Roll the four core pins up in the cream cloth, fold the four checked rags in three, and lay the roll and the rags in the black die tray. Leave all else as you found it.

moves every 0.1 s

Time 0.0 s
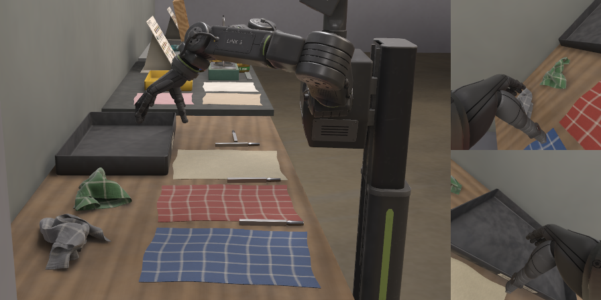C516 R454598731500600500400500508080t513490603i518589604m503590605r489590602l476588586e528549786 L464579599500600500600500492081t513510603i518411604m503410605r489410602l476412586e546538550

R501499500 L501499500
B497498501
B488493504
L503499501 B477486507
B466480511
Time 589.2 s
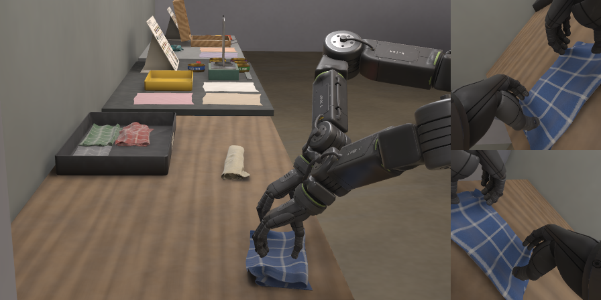C516 R530629566499600500400499490044t512511604i518567605m503568605r489568602l477569592e570546633 L526629531499600500596501471045t512489604i518432605m503432605r489432602l477430591e579551463

R501522501500500501500e497515496 L501521500500500501500e496513505
R501516501499503501500 L501516499500497500500
R502510504499506500500 L501509496500494500500
R502505507500507500500 L501505494500493500500
R502503509500508500500 L500503491500492500500
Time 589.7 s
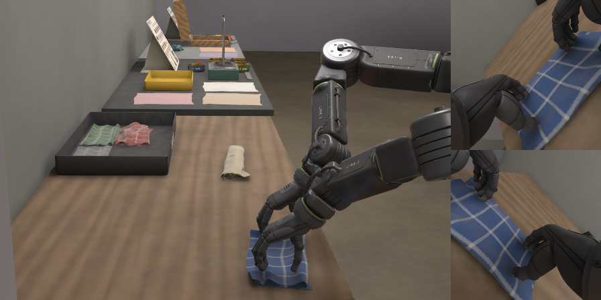C516 R530635568499600500400499496044t512511604i518567605m503568605r489568602l477569592e569550632 L526634530499600500597501476045t512489604i517432605m503432605r489432602l477430591e579555463

R502502509500508500500 L500503492500492500500
R502502508500508500500 L500502492500492500500
R501502507500507500500 L500502493500493501500
R501502507500506500500 L501502493500494501500
R501502506500505500500 L501502494500495500500
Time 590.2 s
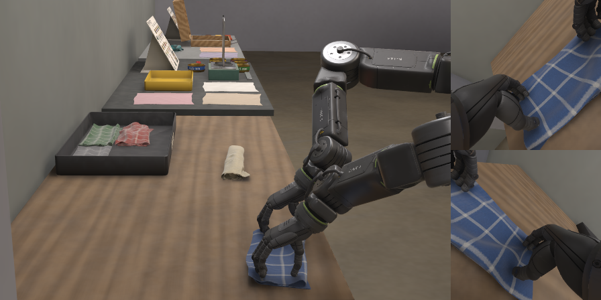C516 R530636571499600500400499506044t512511604i518567605m503568605r489568602l477569592e569552633 L526636526498600500599502486045t512489604i518432605m503432605r489432602l477430591e579557462

hold
hold
R501500501
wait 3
L501500500
R501502500 L501502499
R501504499500500501500m500499500 L501504498
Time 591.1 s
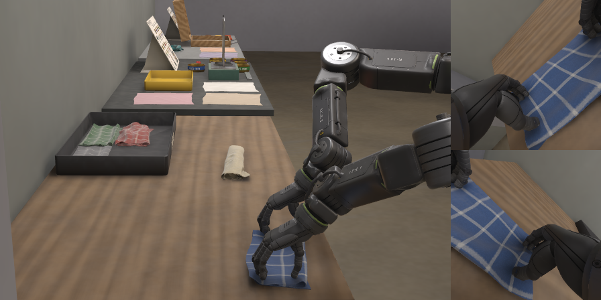C516 R530636572499600500400499508044t512511604i518567605m503568605r489568602l477569592e569553633 L526636526498600500599502488044t512489604i518433605m504432605r489432602l477430591e579557462

R501505499 L501505498
R501505500
R501504500 Lm499500501
Rt501503500i500498500m500497500r500497500l500499500 L500503499t500497500i500503500m500502501r500503500l500503500
R500503500t501507500i500496500m500498500r500494500l500495500 L499504499t500495500m500501501r500506500l500506500
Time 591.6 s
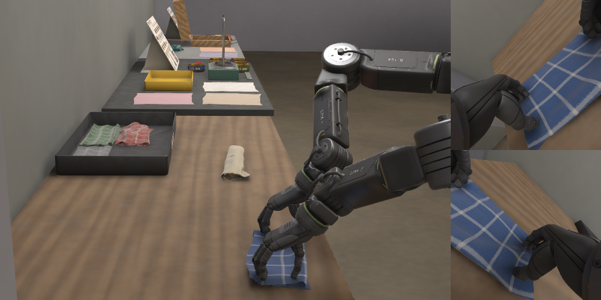C516 R530637572498600500400498508043t512511604i518566605m503567605r489567602l477569592e569553633 L526636525498600500599502488043t513489604i518433605m504433605r489433602l477431591e579558462

R499503500t501515498i500492499m500496499 L498504499500500500500t501486498i500507499m500503499
R498503500t502523495i499489498m500494499l500495500 L498504499t502479496i500511498m500505499r500505500l500504500
R497503500t502521495i499490498m500493499r500497500l500496500 L497504499t502479495i500511498m500506499r500504500l500504500
R497502501t501515497i500492499m500493500r500495500l500495500 L497503500t501484496i500509499m500506500r500504500l500505500
R498502501500500501500t501508498i500494499m500493500r500495500l500495500 L498503500t500490497i500507499m500506500r500505500l500506500
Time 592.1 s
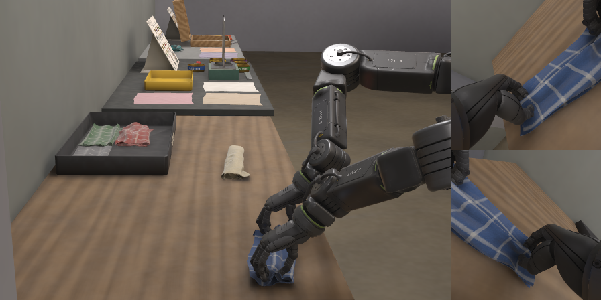C516 R529637572498600500400498508010t514535600i517554603m503561604r489558602l477561592e569553632 L524637525497600500599503488011t515467600i518445604m504440603r489441602l477439591e579558462

R498502501t500506499i500494499m500493500r500495500l500494500 L498503500t500493498i500507499m500506500r500505500l500505500
R498503500t500505499i500494499m500493500r500496500l500495500 L498503500500500500500t500494499i500506499m500505500r500505500l500504500
R498503500t500505498r500496500l500496500 L498503500t500493498i500506499m500504500r500504500l500504500
R497503501t500506498i500494499m500495500r500497500l500496500 L498503500t500492498i499506499m500504500r500504500l500504500
R497503501t500507497m500495499r500497500 L497504500t500492497i499507498m500504500
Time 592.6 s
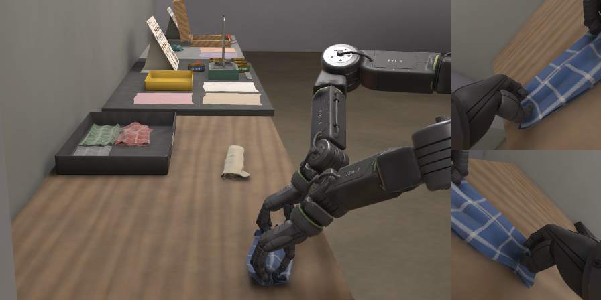C516 R528637572496600500400496508004t514535601i517550604m503554604r489552602l477554592e569554632 L523637526497600500599503488006t514465601i517449604m504445604r489447602l476446591e579558463

R497504501t500508497i500494498m500495499r500497500l500497499 L497504500t500491497m500504500r500503500l501503500
R497504501500501500500t500509497i500493498r500497500 L497504500500499500500i500508498m500504500r500503500
R497503501m500497500l499498500 L497504500t500490496m500504499
R496504501 L496504500500500500500r500502500l500501500
R496504501500500500500t500510497i499492498m500496500r500498500 L496505500t500489496i500508498m500504499r500502500l500502500
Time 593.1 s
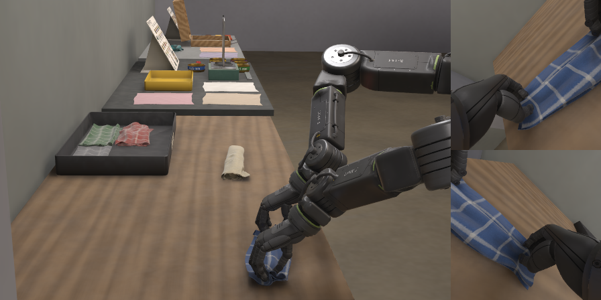C516 R527637572496600500400496509003t514535601i518550604m503552604r489550602l477551592e569554632 L522637526496600500599504489004t514466601i518450604m504448604r489450603l477449591e578558464

Rt500511496r500498500l500498500
Rr500498500 L499504499
Rt500512495i500491497m501496499r500498500l500498500 Lt500487495i499508497m500504499r500502499l500501500
Rr500498500
R500504501 Li499509497
Ll500501500
Ri500491497m500496499
Rl500499500 Lm500504499
Rt500513495r500498500
Lr500502500
R500503501i499490497 L500503499
R500500501m500495498r500498499 L500500499
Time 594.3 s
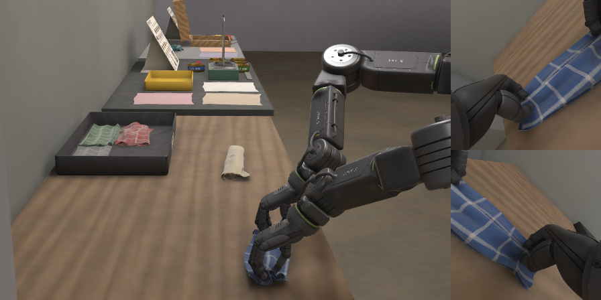C516 R526637572496600500400496508002t515535602i517549605m504550605r489547603l477547592e569554632 L521636526496600501599504488003t514466602i517450605m504449604r489452602l477452591e578558464

R501497501 L500497499
R501493501t500514494i500490496r500497499l500499500 L501493500t501486495
R502489500m500495498 L502489500i500509497m500504499l500501500
R503486500t500514494i500489496 L503486500i500510497r500502500
R504485500 L503485500t501487494m500505498
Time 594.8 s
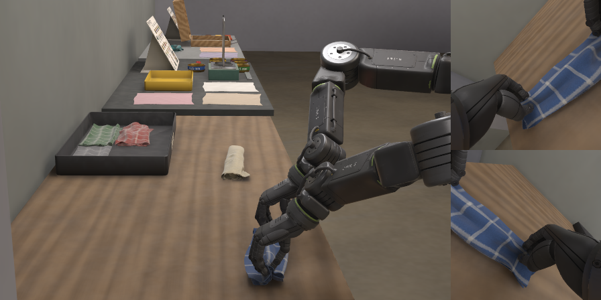C516 R526633572496600500400496509002t515535602i518549605m503549605r489545602l477547592e569552633 L521633526497600500599503488001t514464602i517451605m504450605r489454603l477452591e579557463

R503486500 L503486500t501486494i500511496l500501500
R502487500 L503488500r500502500l500501500
R502489500t500515494l500499500 L502489500
R502492500 L502491500i499511496l500501500
hold
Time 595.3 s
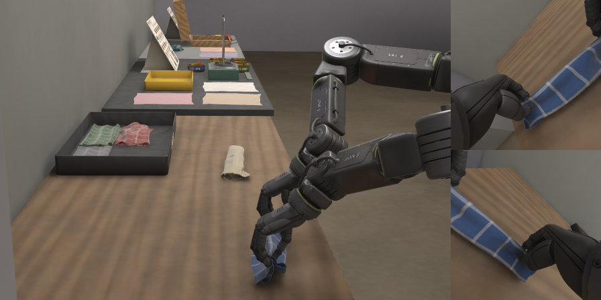C516 R527629572496600500400496509001t515535603i518550606m503549605r489545602l477546592e570549634 L522628526497600500599503488001t515465603i518451605m504451604r489455603l477454591e580554462

Rm501494498r500499500
hold
hold
Rt500515493i499488495l500499500
Rr500499500
hold
R501500501
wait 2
R501495500500500501500 L501495500500500501500
R501490500500500502500e500493498 L501490500500500502500
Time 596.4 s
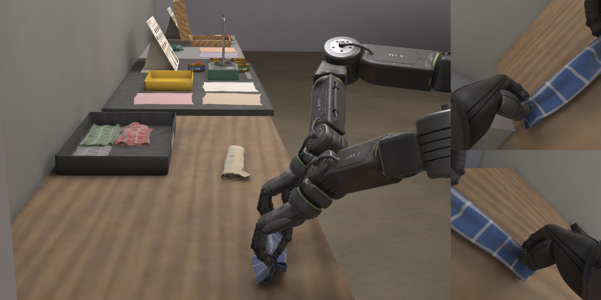C516 R527628572496600500400496509001t515536603i518550605m504549605r489544602l477545592e570549635 L522628526497600500599503488001t515465603i518451605m504451604r489455603l477454591e580553461

R501484500500500503500 L501484500500500503500
R502481500500500503500 L501481500500500504500e502489498
R502479500500499503500 L502479500500499504500
R501478500500499504500 L502478500500499504500
R500477500500497505500 L502477500500497505500
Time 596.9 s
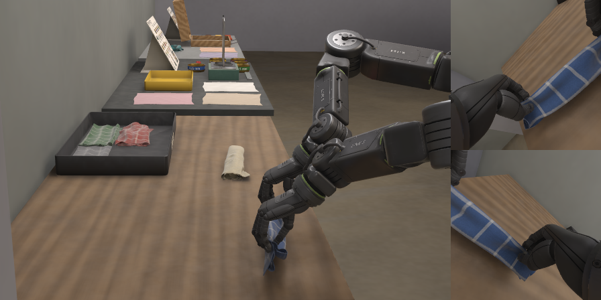C516 R527622572492600500401492508001t515536603i518550605m504549605r489544602l477545592e571545636 L522621526492600500599508489001t515465603i518451605m504451604r489455603l477454591e581549460

R499476499501496506500e503488503 L502477499500496506500
R497477499501495507500e503487502 L501477499500495507500
R495477498501495507500 L501477498500495507500
R493478497500495507500 L501478497500494506500
R492479497500495506500 L501479497500494506500
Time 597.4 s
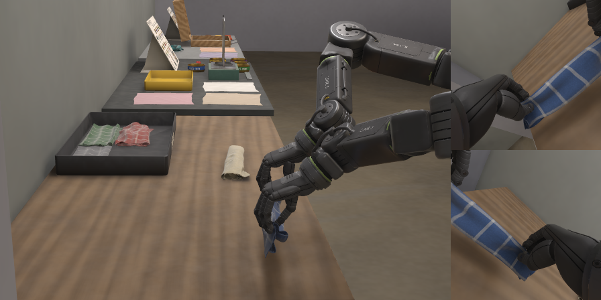C516 R525611571483598500402483501001t516536603i518550606m504549605r489544602l477545592e573540638 L522611525482598500598517495001t515464603i518451605m504451604r489455603l477454591e582546458

R491480497500495506500 L501481497500495506500m500505499
R491482497500495505500 L501483497500496506500
R492484497501495505500 L502486497500496505500
R493487497501496504500 L502488498500497504500t500485494i499512496m500505498r501501499l500501500
R495492498500498503500 L501492499
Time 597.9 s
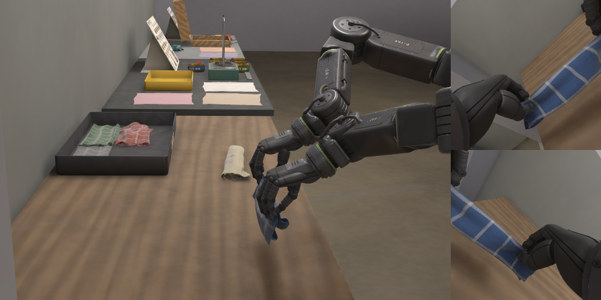C516 R520604570475597500403475494001t516536602i518550606m504549605r489544602l477545592e574537639 L522604524475597499597525502001t514465603i518451605m503452605r489455603l477454591e583544457

L501496499500499501500r500502499
Lt501484493i500513495m500505498l500501500
L501499500
Lm501506498
hold
Li498513495
hold
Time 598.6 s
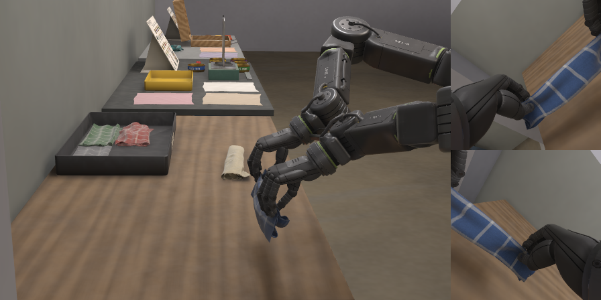C516 R519603570474597499404474494001t516536602i518550606m504549605r489544602l477545592e574537639 L522603524474597498597526503001t515465603i518451606m504452605r489456602l477456591e583544457

hold
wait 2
B501499500
B502495500
B505489500
B508483500
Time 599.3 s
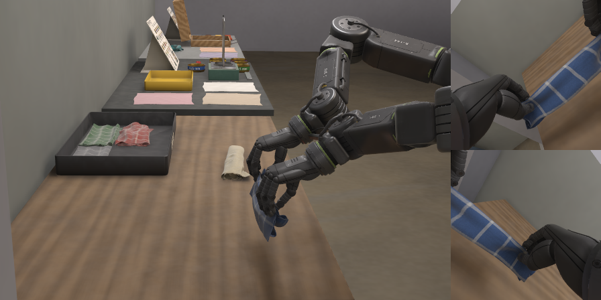C516 R519603571474597499404474494001t516536602i518550606m504549605r489544602l477545592e573537641 L521603525474597499597526503000t515465603i517451606m504452605r489456602l477456591e582544459

B510477500
B513472500
B515467500
B517462500
R501499501 B519457499
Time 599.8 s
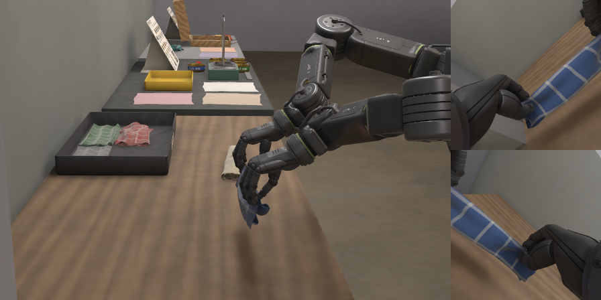C516 R511603587474597499404474494001t516536602i518550606m504549605r489544602l477545592e565537656 L513603541474597499597526503000t515465603i517451606m504452605r489456602l477456591e574544475

B522453499
B523449500
B525445500
B526442500
B528439499
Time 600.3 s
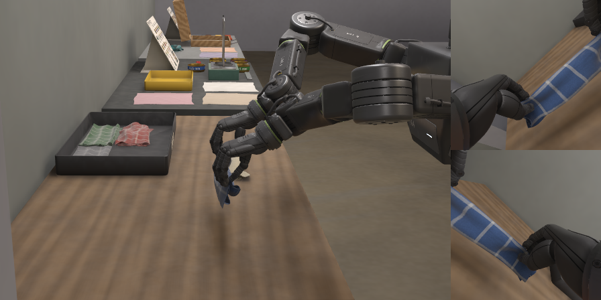C516 R498603611474597499404474494001t516536602i518550606m504549605r489544602l477545592e552537684 L500603565474597499597526503000t515465603i517451606m504452605r489456602l477456591e560544502

B528437499
B529435500
B530433500
B531432500
B531432499
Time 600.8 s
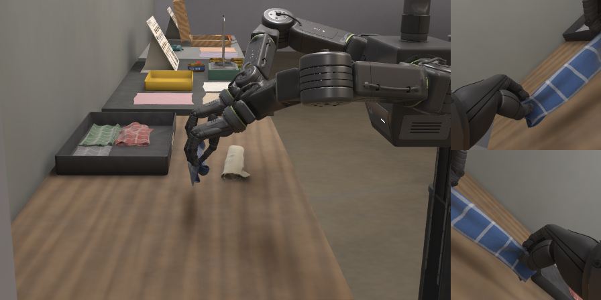C516 R480603649474597499404474494001t516536602i518550606m504549605r489544602l477545592e535537718 L482603603474597499597526502000t515465603i517451606m504452605r489456602l477456591e543544536

B531432499
B531432500
B531433500
B530434500
B529436499
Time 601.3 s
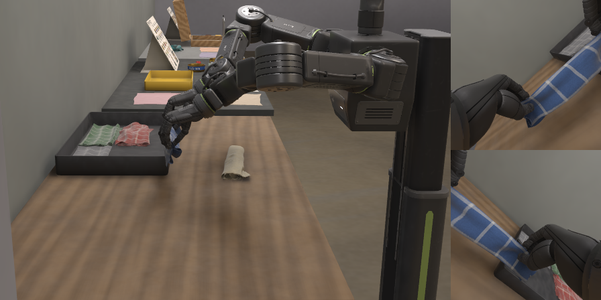C516 R462603684474597499404474494001t516536602i518550606m504549605r489544602l477545592e517537753 L464603638474597499597526502000t515465603i517451606m504452605r489456602l477456591e525544572

B528438500
B527441500
B525444500
B523448499
B522451499
